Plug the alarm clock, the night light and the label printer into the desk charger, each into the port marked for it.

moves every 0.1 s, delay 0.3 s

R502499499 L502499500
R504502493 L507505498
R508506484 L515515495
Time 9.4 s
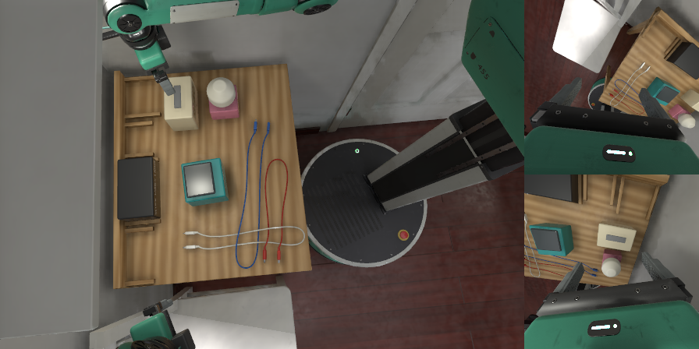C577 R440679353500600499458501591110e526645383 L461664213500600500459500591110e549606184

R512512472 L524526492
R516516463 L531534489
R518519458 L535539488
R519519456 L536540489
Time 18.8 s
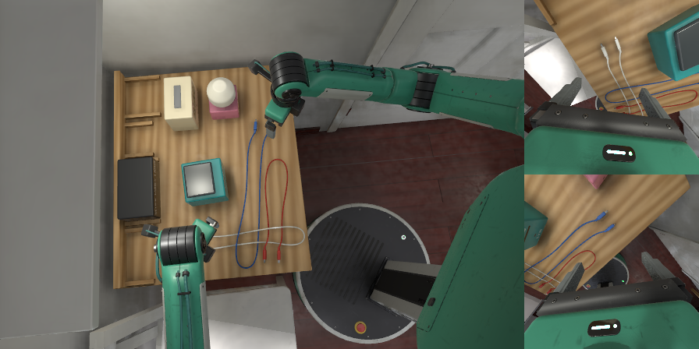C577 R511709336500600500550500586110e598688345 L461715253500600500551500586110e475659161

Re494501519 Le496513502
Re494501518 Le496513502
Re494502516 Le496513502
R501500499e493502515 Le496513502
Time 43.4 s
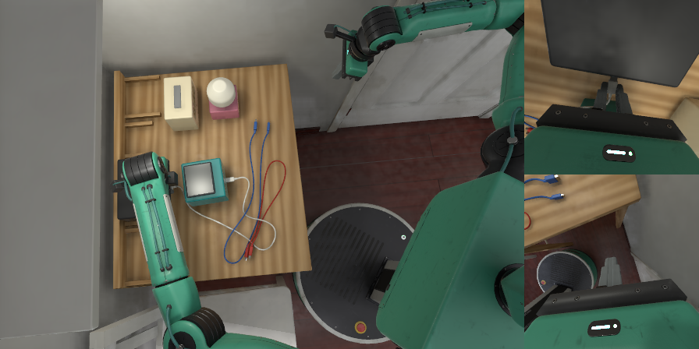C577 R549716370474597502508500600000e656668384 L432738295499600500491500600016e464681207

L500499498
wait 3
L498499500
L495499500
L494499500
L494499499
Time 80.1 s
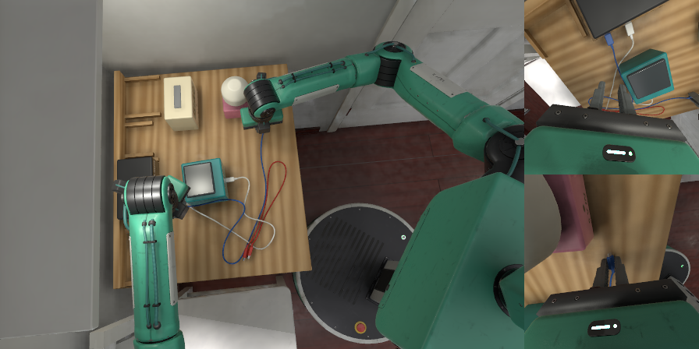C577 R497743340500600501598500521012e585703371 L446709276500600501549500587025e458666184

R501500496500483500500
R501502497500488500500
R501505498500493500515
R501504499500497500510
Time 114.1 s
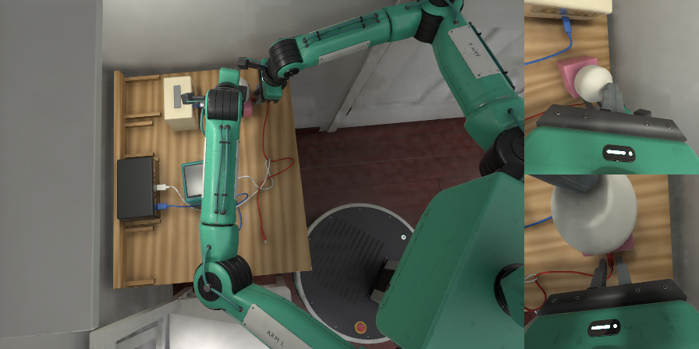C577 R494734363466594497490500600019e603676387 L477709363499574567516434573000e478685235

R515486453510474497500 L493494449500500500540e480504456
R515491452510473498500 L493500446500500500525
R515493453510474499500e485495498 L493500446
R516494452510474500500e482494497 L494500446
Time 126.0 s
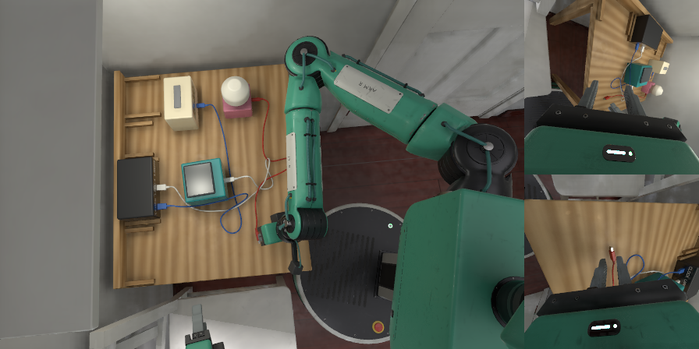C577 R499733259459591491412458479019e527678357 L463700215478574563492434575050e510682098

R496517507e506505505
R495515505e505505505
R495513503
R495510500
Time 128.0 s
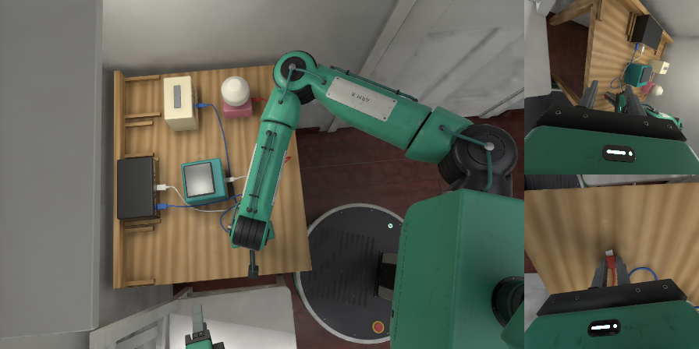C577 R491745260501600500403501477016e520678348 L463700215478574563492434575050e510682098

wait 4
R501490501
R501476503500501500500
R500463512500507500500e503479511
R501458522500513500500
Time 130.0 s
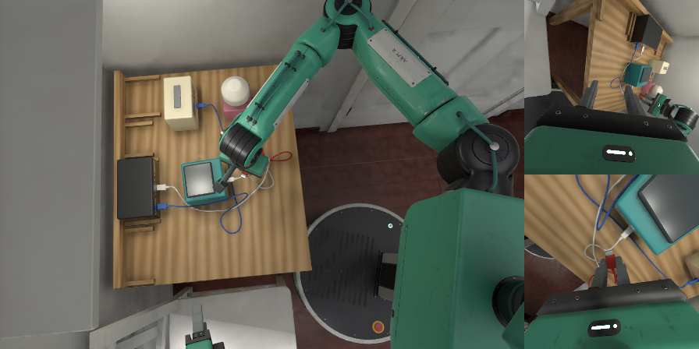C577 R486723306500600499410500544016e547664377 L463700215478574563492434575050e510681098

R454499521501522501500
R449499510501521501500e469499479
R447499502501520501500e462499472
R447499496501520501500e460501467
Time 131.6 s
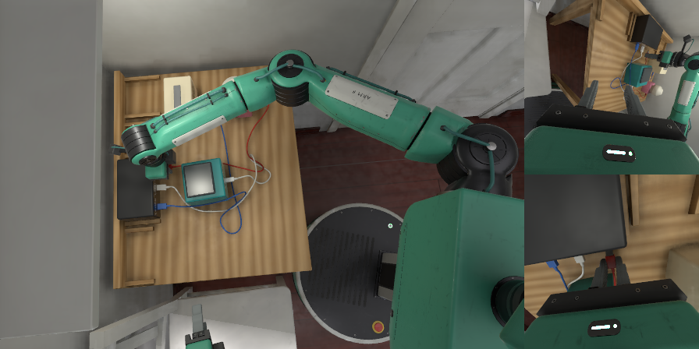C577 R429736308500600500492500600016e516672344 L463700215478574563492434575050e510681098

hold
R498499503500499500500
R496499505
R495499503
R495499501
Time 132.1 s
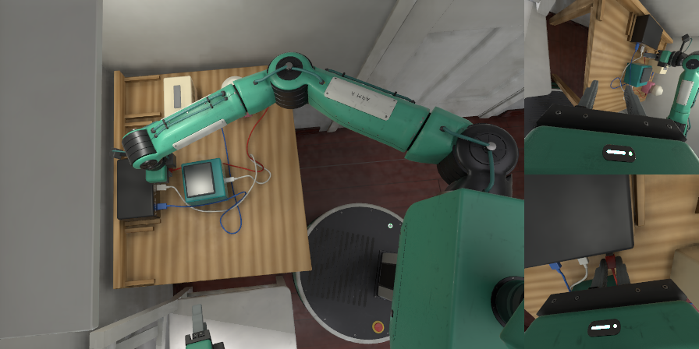C577 R429737307500600500492500600016e516672343 L463700215478574563492434575050e510681098

R495499500
R496499500
R495499499
R494499499
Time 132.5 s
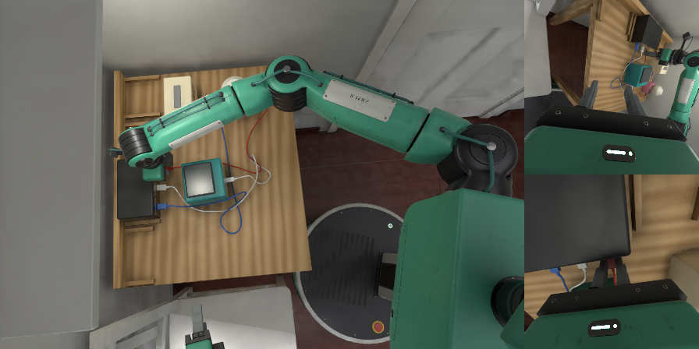C577 R427737308500600500491500600016e514672341 L463700215478574563492434575050e510681098

R493499499
R492499499
hold
hold
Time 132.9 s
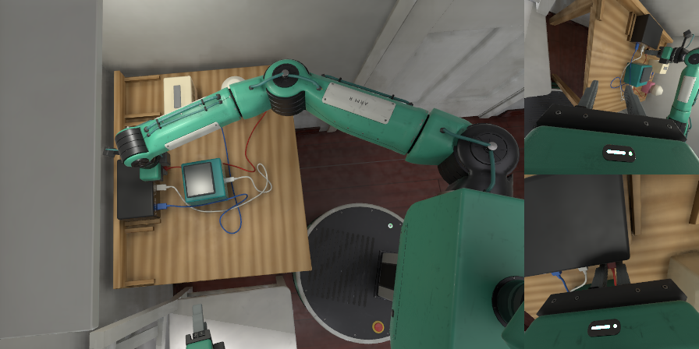C577 R425737308501600500492500600016e513672338 L463700215478574563493434575050e510681098

hold
R499499499e500497501
R503499500
hold
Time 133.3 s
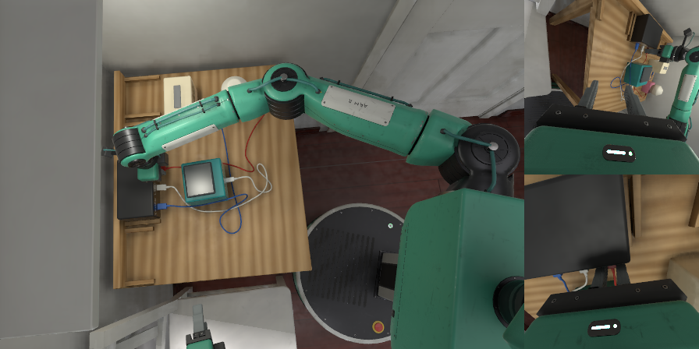C577 R425737308502600500491500600016e512672336 L463700215478574563493434575050e510682098

R503499499
hold
hold
R502499500500500500500
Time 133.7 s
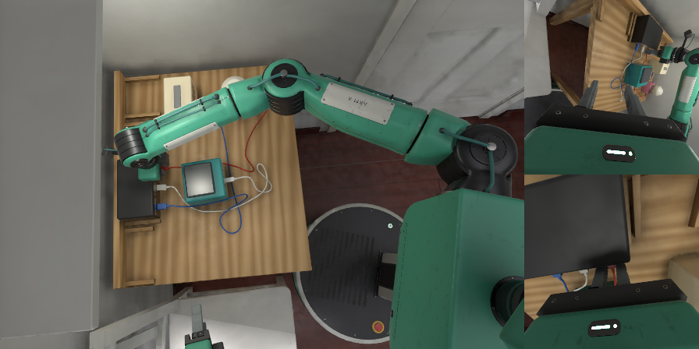C577 R425737308500600500492500600016e513671339 L462700215478574563492434575050e510682098

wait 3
R502499500500500500515
R502499500500500500509
hold
hold
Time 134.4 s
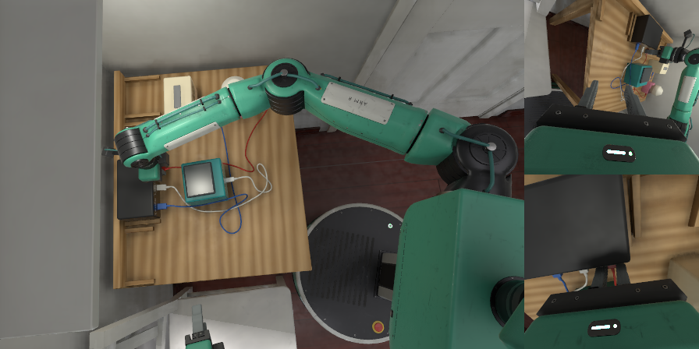C577 R425737308499600501492499600016e513671339 L463700215478574563492434575050e510682098

R501499501
hold
hold
hold
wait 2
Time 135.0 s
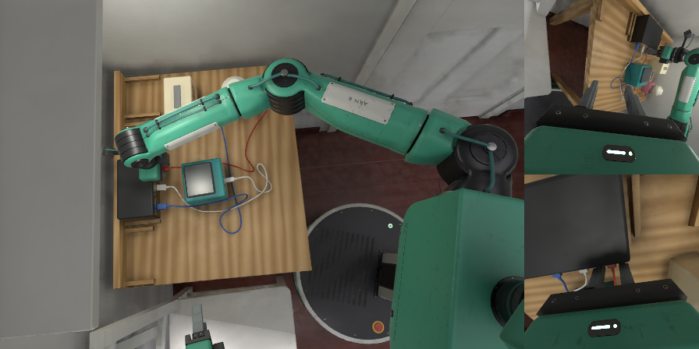C577 R425737308500600501492499600025e513671339 L463700215478574563492434575050e510682098

R501498500
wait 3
R506488500
R510476500499500500535
R510463501
R510457500
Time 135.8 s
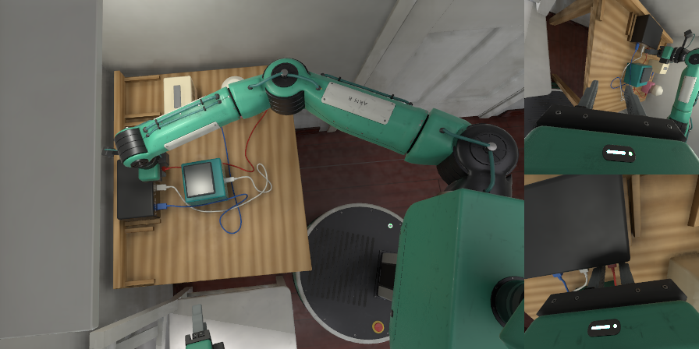C577 R425737308500600501492499600025e513671339 L463700215478574563492434575050e510682098

R515455497e505479512
R524460494e508480516
R535471492
R544481489
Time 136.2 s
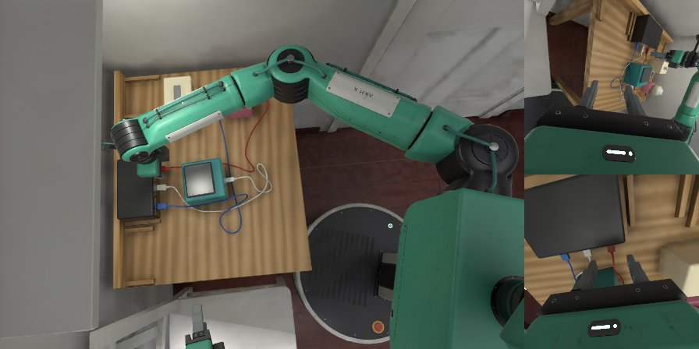C577 R428723308499600500492500600060e515665344 L463700215478574563492434575050e510682098

R549486488
R549487488
R549487487e516495518
R548487487e516493517
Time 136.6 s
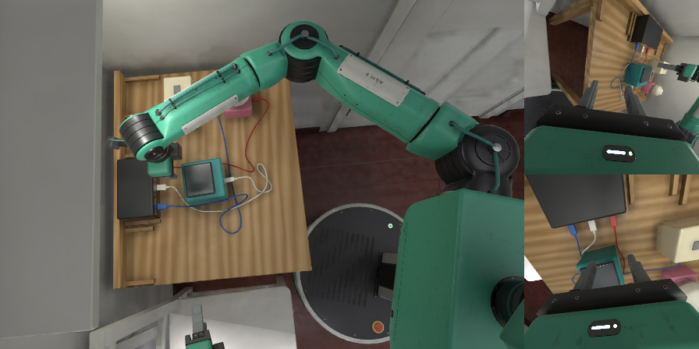C577 R442710304499600500492500600060e522659354 L463700215478574563492434575050e510682098

R547487488
R544488489
R535489491
R525493493500500499500
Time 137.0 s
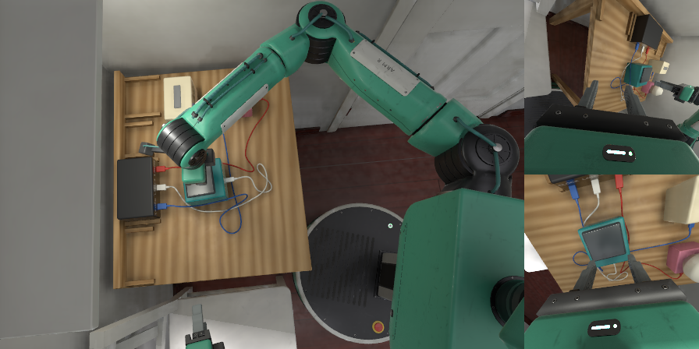C577 R462705299499600500492500600060e530657364 L463700215478574563492434575050e510682098

R513497496
R505499499
hold
hold
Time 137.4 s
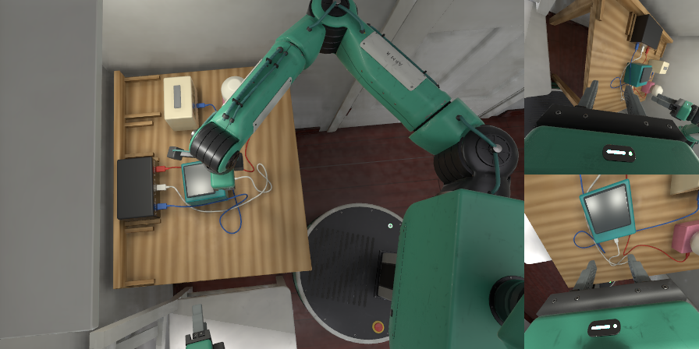C577 R477701295499600500492500600060e535656368 L463700215478574563492434575050e510682098

hold
hold
hold
hold
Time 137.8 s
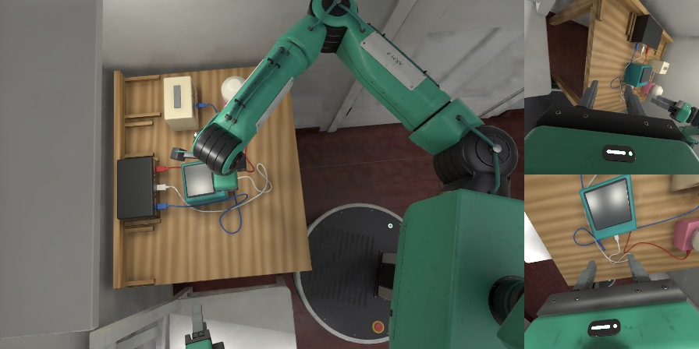C577 R478701295500600500492500600060e535656369 L463700215478574563492434575050e510682098

hold
hold
hold
hold
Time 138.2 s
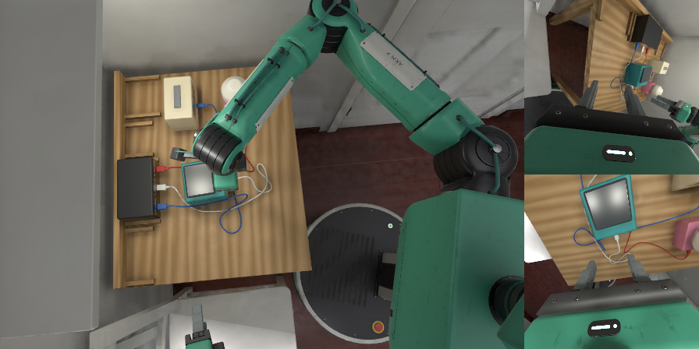C577 R478701295500600500492500600060e535656369 L463700215478574563492434575050e510682098

done
